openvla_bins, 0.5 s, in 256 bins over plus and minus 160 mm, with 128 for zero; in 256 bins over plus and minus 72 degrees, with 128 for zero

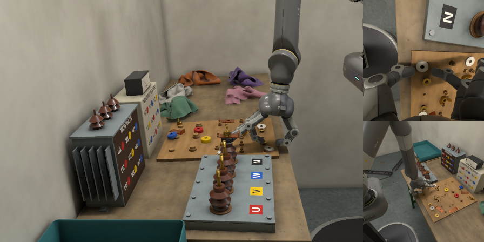R 291 76 1240, -11 96 26, -99 -14 8, 35, tips 0 -31 158, 30 125 157, 0 27 160, -30 120 161. Camera 573, -10 -93 -35

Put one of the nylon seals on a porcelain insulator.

127 137 131 128 128 128 42 128 132 128 128 128 128 128 124 128 128 128 128
